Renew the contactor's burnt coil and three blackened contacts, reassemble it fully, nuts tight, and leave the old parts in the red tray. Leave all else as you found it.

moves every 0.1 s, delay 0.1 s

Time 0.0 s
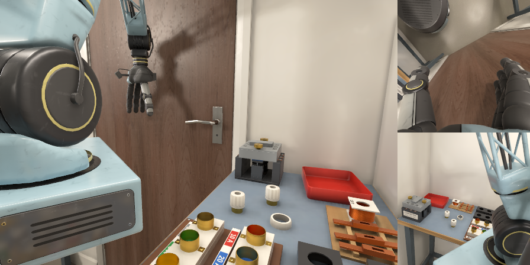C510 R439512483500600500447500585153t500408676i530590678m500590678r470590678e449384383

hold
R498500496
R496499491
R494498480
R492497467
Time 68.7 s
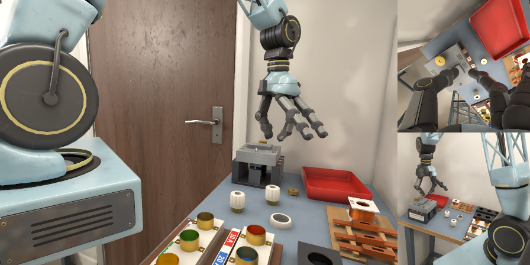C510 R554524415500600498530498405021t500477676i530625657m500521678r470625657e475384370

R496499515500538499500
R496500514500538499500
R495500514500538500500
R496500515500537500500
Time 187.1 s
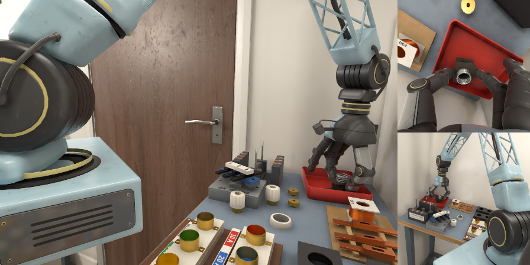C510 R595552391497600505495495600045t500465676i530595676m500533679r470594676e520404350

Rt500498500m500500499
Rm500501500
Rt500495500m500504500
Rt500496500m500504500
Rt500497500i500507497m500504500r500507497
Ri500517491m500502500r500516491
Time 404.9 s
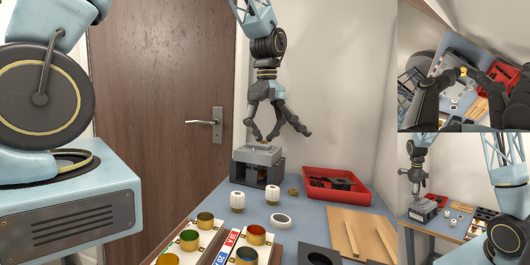C510 R552529426503600505600497500009t500483676i530625657m500514678r470623659e481385366

R500503500500530499500t500506500m500496500
R500503499505538498500m500495500
R500503499504541499500t500506500m500495500
R501504500500541501500t500504499m500498499
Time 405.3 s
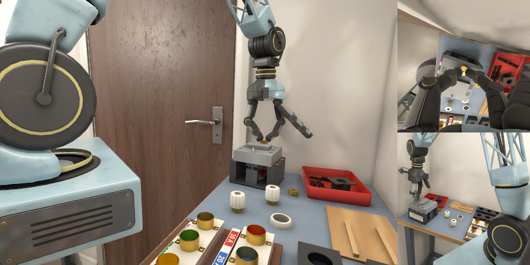C510 R552528426506600506591497459004t500486677i530625657m500513679r470623659e477384369

R500504501496542503500t500505498i500498501m500493497r500501499
R501505501494543505500t500508496i500494505m500486494r500497503
R501504500496543504500t500511494i500493506m500481491r500493506
R500504499498543502500i500492506r500491508
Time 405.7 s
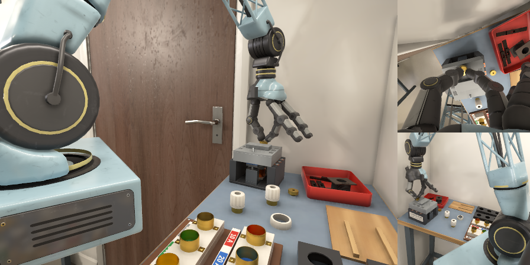C510 R552528426502600498552498414002t500488676i530621660m500513679r470621660e476387376

R499504499499544500500t500511495i500492506r500491507
R499504500500544500500i500492506r500493505e496503510
R499504500500544500500i500492505r500492505e497503510
R499504500500543500500i500492505r500494504
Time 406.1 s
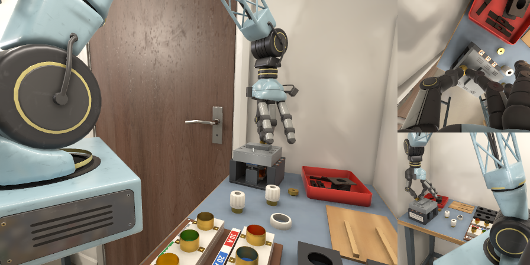C510 R552528426499600498483498401003t500487676i530610668m500513678r470610669e474388381

R499504501499543500500i500492505r500494504
R499504501499543501500i500492504r500495503
R499504501500537501500t500507496i500499501m500486493r500499500
R499504502500528500500t500497499i500512492m500497497r500510493
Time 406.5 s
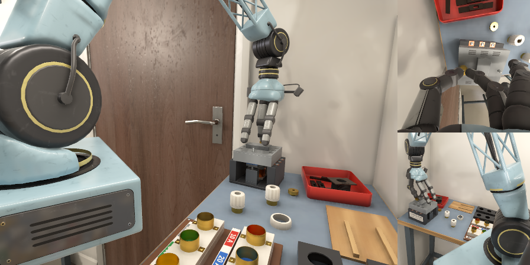C510 R552528426498600498431497427003t500488675i530602673m500514678r470603673e471389385

R499504502500516500500t500489500i500516490m500507499r500514490
R499504502500507500500t500487501i500516489m500509500r500515489
Rt500486502i500513490m500510501r500513490
Rt500486503m500506501
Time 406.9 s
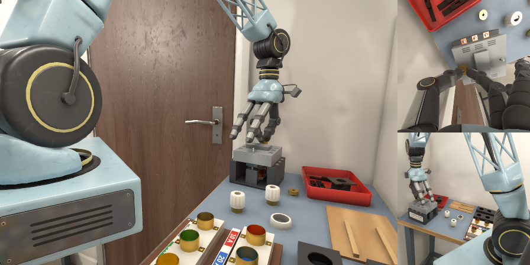C510 R551529426498600498422497438015t500481674i530619662m500520677r470618662e470390387

Rt500490502m500502501
Rt500498500
R500499500500499500500t500502500m500499500
R500499500500493500500t500504500
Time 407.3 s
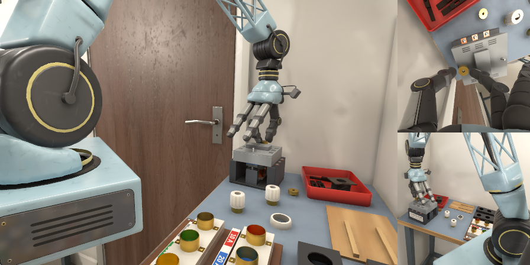C510 R551529426497600498422497438029t500471676i530625657m500523679r470625657e470390387

R500499499500485500500t500503500
R501499499500474500500
R501498500500464500500
R501498500500460500500
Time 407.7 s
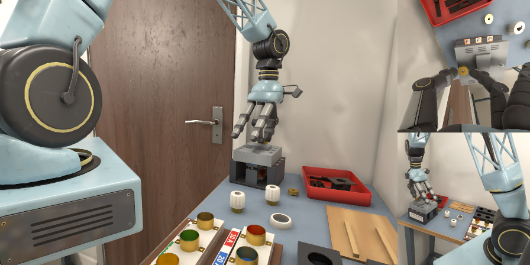C510 R552529426498600497449497414025t500475676i530625657m500523678r470625657e472389384

R500497500501459500500
R500497499501459500500
R500498499500459500500
R500499500500459500500
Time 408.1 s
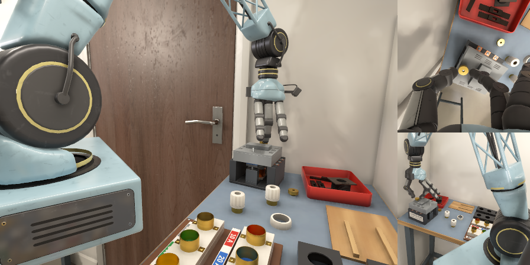C510 R552528426500600497509497400025t500475676i530625657m500523678r470625657e474387379

R500499500500459500500
R500499499502459498500
R500501499503459496500t500502500m500499500
R499502499504459496500t500505500m500495500
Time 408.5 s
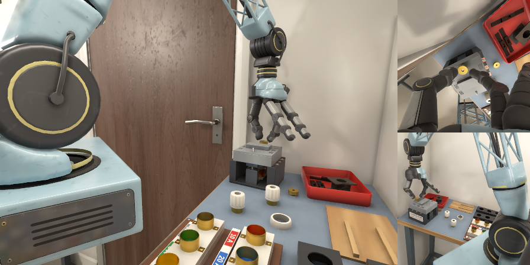C510 R552528426504600500565497424025t500475676i530625657m500523678r470625657e476386373

R500501499504460497500t500506500
R501501499502461498500t500506500m500495500
R501501500500460500500t500506500m500494500
R500502501497465501500t500506500m500495500
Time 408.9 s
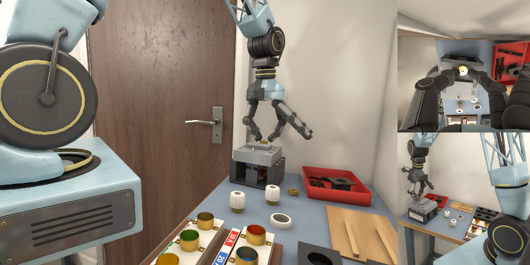C510 R552528426506600506594497466014t500481676i530625657m500518678r470625657e479384367

R501502501495474501500t500506500m500494500
R500502500498491500500t500506500m500494500
R500503499503509500500t500506500m500494500
R500503498504525500500t500507499m500493499
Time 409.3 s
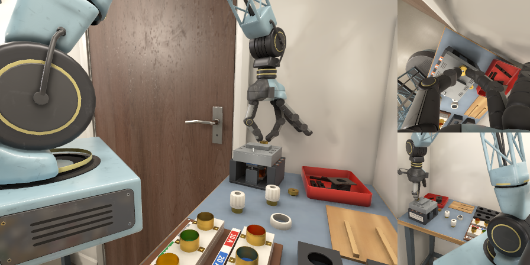C510 R552528426504600505599497490005t500485677i530625657m500513679r470625657e480385367

R500504498503536500500t500505498m500493497
R499504499500540500500t500508496i500497503m500487494r500496503
R499504500498541501500t500512494i500492506m500481490r500492507
R500504500496542503500i500491508m500480490
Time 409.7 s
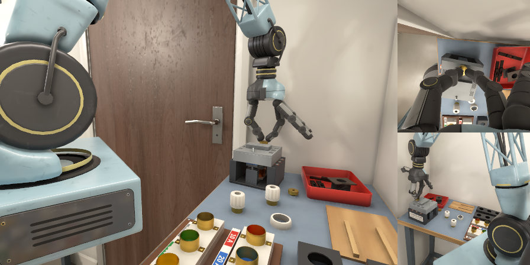C510 R552528426506600504580498440002t500487676i530621660m500512679r470621660e476385370

R500504501495542504500i500492506m500480491r500492506
R500504500496543504500i500492506r500492506
R499504500498543502500i500492506r500492506
R499504500500543501500i500492505r500492505
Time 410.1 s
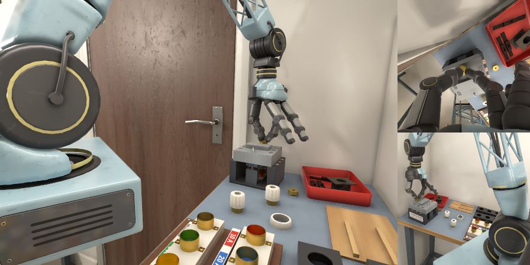C510 R552528426501600497531497405002t500487676i530611668m500512679r470612667e475387378

R499504500500542500500i500492505
R499504501500542500500
R499504501500543500500i500494503r500495503e497504511
R499504501500543501500r500494503e497504511
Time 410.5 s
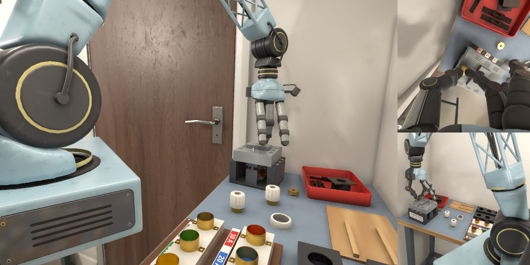C510 R552528426500600498478498403003t500487676i530604672m500512679r470606671e472388382

R499504501500542501500i500496502r500494503e495505512
R499504502500537500500t500509495i500502499m500483492r500499500e495505511
R499504502500529500500t500500498i500512493m500495496r500512493
R500504502500518500500t500491500i500520486m500506499r500519488
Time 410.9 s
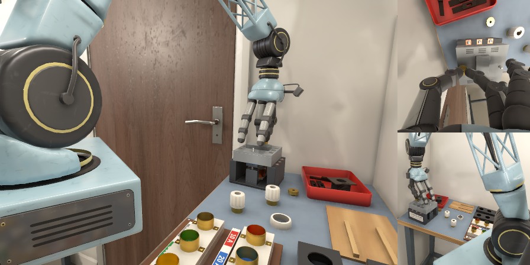C510 R551528425498600498429497429003t500487676i530601673m500512679r470600674e470389386

R500504502500508500500t500489501i500520486m500510500r500518488
Rt500486502i500514489m500511501r500513490
Rt500486502r500508493
R500501500500501500500t500489501m500503500
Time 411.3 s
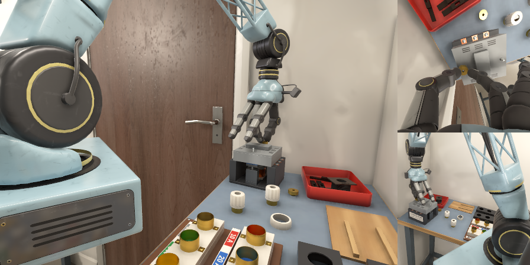C510 R551529426498600498422497437024t500476676i530624658m500523678r470622659e470390387

Rt500497501m500499500
Rt500502500m500499500
R500500500500495500500
R500499500500487500500
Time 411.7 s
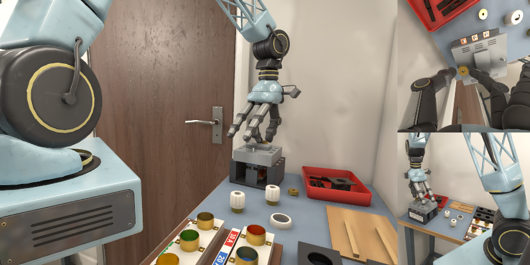C510 R551529426498600498422497437027t500473676i530624657m500523678r470624657e470390386

R500499500500477500500t500502500
R500498500500467500500
R500498500500461500500
R501497499500460500500
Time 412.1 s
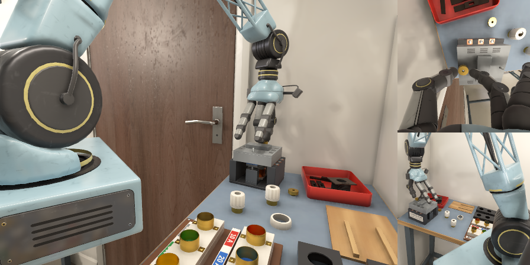C510 R551529426499600497459497409025t500475676i530624657m500523678r470624657e472389383

R501498499500461500500
R500498500500461500500
R500498500500460500500
R500498500500460500500
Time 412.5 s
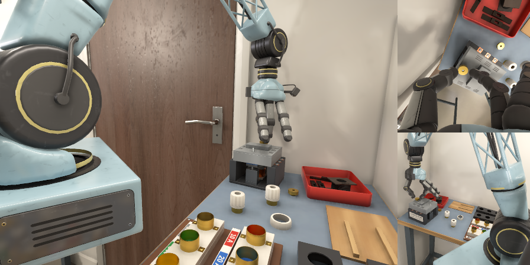C510 R552528426500600497510497401025t500475676i530624657m500523678r470624657e474387379

R500500500501461499500
R500501500502461497500t500501500m500499500
R500502499503460497500t500505500m500496500
R500501499503460497500t500506500m500495500
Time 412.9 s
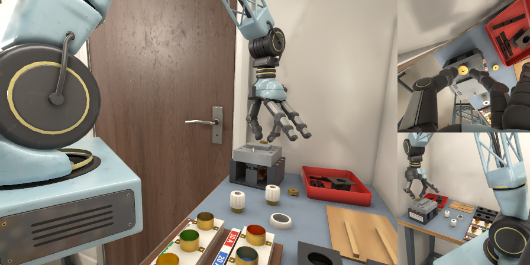C510 R552528426504600500564497423024t500476676i530624657m500522678r470624657e476386373

R500501499505463497500t500506500m500495500
R499501499506466497500t500506500m500495500
R500502498505469498500t500506500m500495500
R501502500496474501500t500506500m500495500
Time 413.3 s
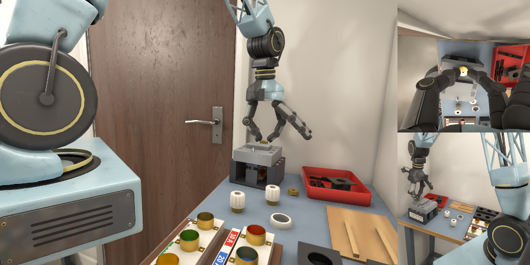C510 R552529426506599510596497472010t500482676i530624657m500516678r470624657e478384366

R502502501490482502500t500506500m500494500
R501503501498498500500t500507499m500494499
R500504498509514499500t500507499m500494500
R500504497506525499500t500504498m500495498
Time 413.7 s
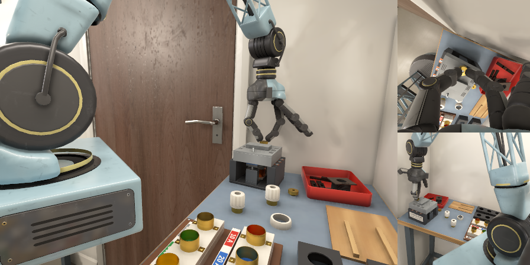C510 R552528426505599510598497479003t500487676i530624657m500513679r470624657e479384365

R500504499498531501500t500506497i500495504m500488495r500495504
R500504502494535503500t500511495i500493506m500483492r500493506
R500504501495539503500t500511495i500493506m500481491r500492506
R500504501496541503500i500492506r500492506
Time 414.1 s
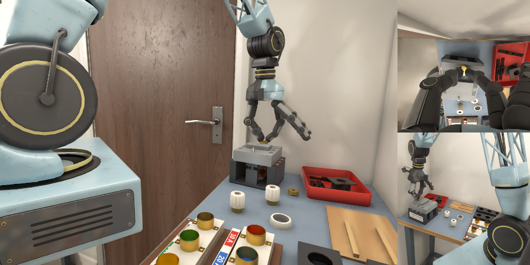C510 R552528426506600504581498441002t500487676i530620661m500513679r470619661e476385372

R500504500496541504500i500492506r500492506
R500504500497541504500i500492506r500492505
R499504500499541502500i500492505r500492505
R499504500499541500500i500492505r500492505
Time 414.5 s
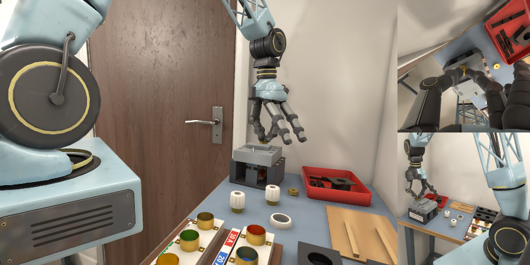C510 R552528426501600498527498404002t500487676i530610669m500513679r470608669e475387378

R499504500499541500500i500492505r500492505
R499504500500542501500i500492504r500492505
R499504500500542501500r500492504
R499504501500541501500
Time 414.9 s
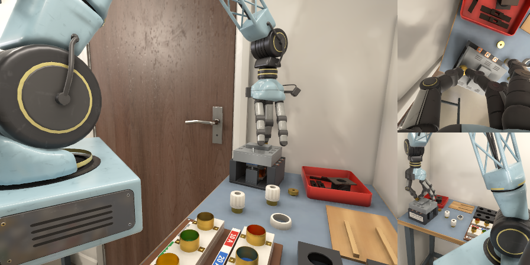C510 R552528426499600498475498403002t500487676i530601674m500513679r470600674e472388383

R499504501499541500500i500496502r500496502e496503511
R499504501499536500500t500508496i500501500m500484493r500502499
R499504501500528500500t500499498i500513493m500495496r500514492
R500504501500518500500t500491500i500523485m500506499r500517490
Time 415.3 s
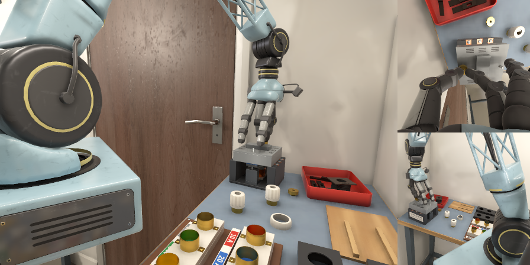C510 R551528426498600498427497432003t500487675i530601674m500513678r470600674e470389386

R500504501500509500500t500488501i500521486m500509500r500516490
Rt500487502i500514489m500511501r500515489
Rt500485503i500508493r500512491
Rt500487502m500503500r500509493
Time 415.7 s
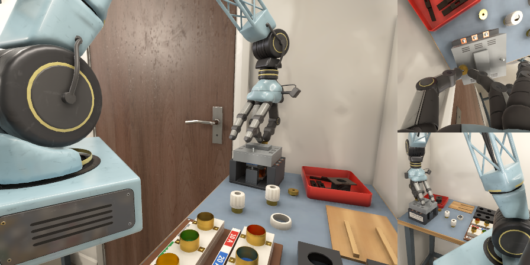C510 R551529426498600498422497438024t500476676i530622659m500523678r470620661e470390387

Rt500494501
Rt500501500m500499500
R500499500500495500500t500504500m500499500
R500499500500487500500
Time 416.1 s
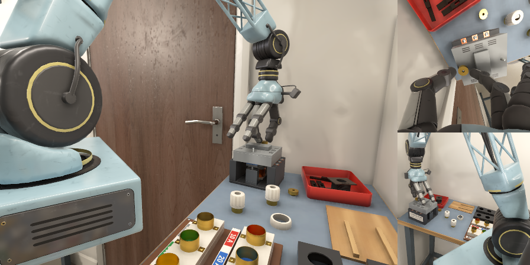C510 R551529426498600498422497437029t500472676i530625657m500523678r470624657e470389387

R501498499500477500500
R501498499500469500500
R500498500500465500500
R500499500500464500500
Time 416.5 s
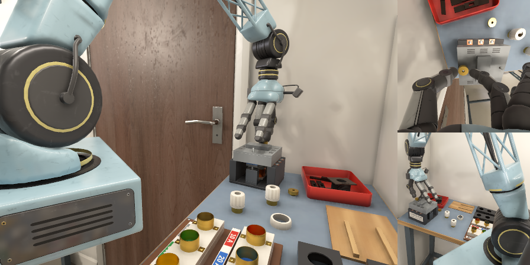C510 R551529426499600497457497410025t500475676i530625657m500523678r470624657e472388383

R500500500500466500500
R500502500500469500500t500501500
R500503499500475500500t500505500m500496500
R500502500500482500500t500506500m500495500
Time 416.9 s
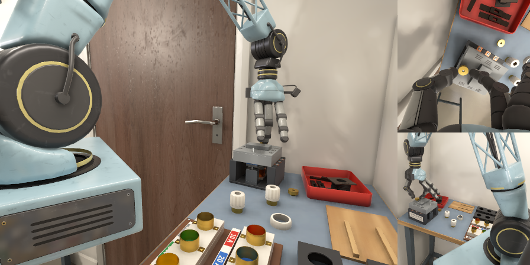C510 R551529426500600497501497400023t500476676i530625657m500522678r470624657e474388380

R501501500500489500500t500506500m500495500
Rt500500499m500495500
Rt500505498i500499501m500493498r500499501
Rt500506498i500496504m500492497r500496503
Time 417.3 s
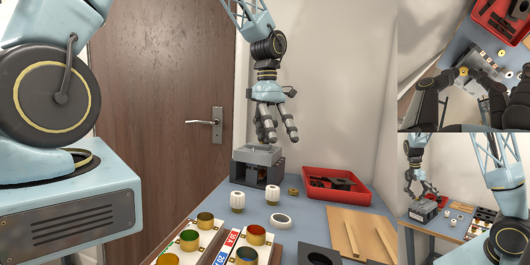C510 R552529426500600497511497401018t500478676i530625657m500519679r470624657e475388380

Rt500507498i500495505r500496504
Ri500493506r500495504
Ri500497502r500495504
R499501499500505500500r500497503
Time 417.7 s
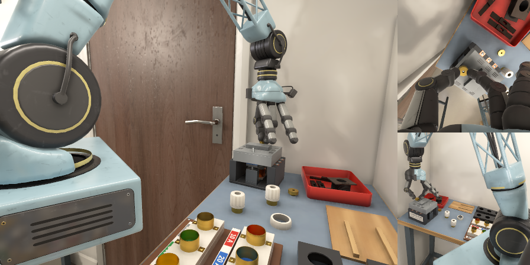C510 R552529426500600497511497401013t500480676i530618663m500517677r470619662e475388380

R499501499500513500500i500498501r500497502
R499501499500523500500
R500502500500532500500
R500502500500536500500t500504499i500498502m500496499r500499501
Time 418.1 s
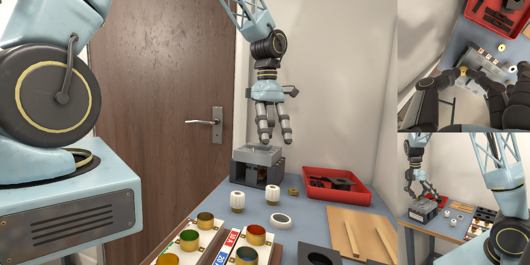C510 R552529426500600497480497402009t500482675i530617663m500514676r470615664e473388382

R499502500500537501500t500504499i500497502m500494498r500498501
R499503500500536501500t500504499i500496503m500493498r500497502
R500503500499533500500t500505498i500496503m500492497r500496502
R500503500499526500500i500497502m500491497r500497502
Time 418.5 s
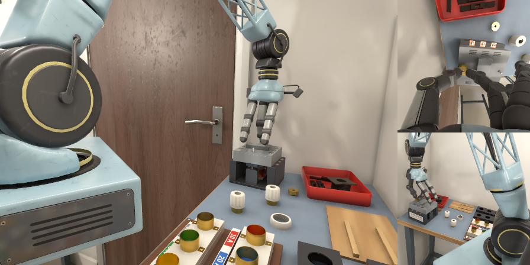C510 R551529426498600498439497421006t500485674i530613666m500514677r470613666e470389386

R500503501500519500500t500504499i500497502m500490496r500497502
R500503501500511500500t500502500i500499500m500492497r500500501
R500503501500505500500t500496501i500506496m500499499r500507496
Rt500491502i500512491m500506501r500512491
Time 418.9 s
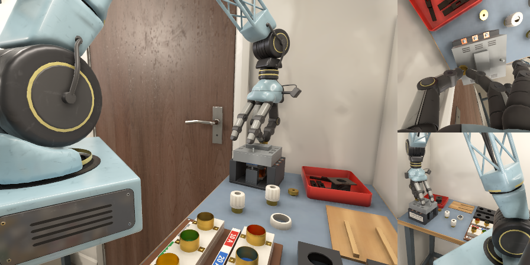C510 R551529426498600498422497437005t500486673i530611667m500514677r470612667e469390387

Rt500489503i500513490m500508502r500511491
Rt500487503m500510502r500505495
Rt500486504m500506501r500505496
Rt500486503m500502500r500505496
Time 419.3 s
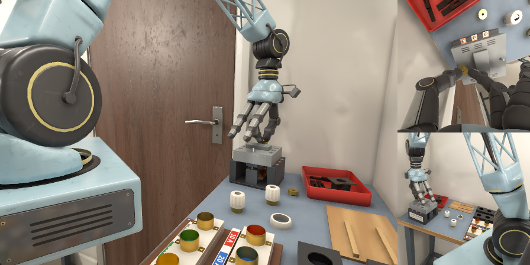C510 R551529426498600499422497438019t500480675i530624658m500522678r470620661e470390387

Rt500491502
Rt500499500
Rt500504500
Rt500505499
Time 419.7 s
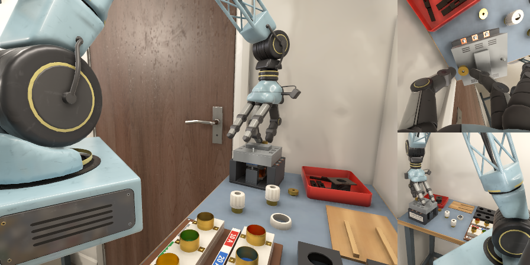C510 R551530426498600498422497438029t500471677i530624657m500523678r470625657e470390388

hold
hold
R500496500
R500491499
